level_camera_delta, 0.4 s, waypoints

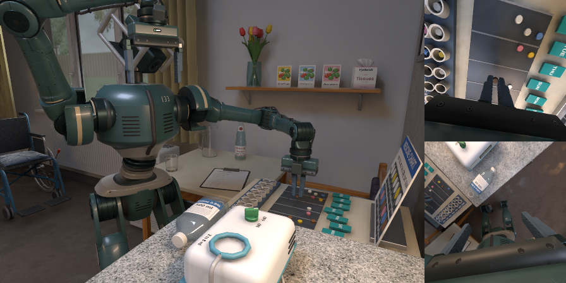R -138 2 692, 0 100 0, -83 0 -56, 110. L 289 379 872, 0 100 0, 86 -1 -51, 12. Base. Camera 1287, 0 23 97, 100 0 0

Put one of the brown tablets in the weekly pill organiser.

R500500500 L414492539500500500488 B500500500
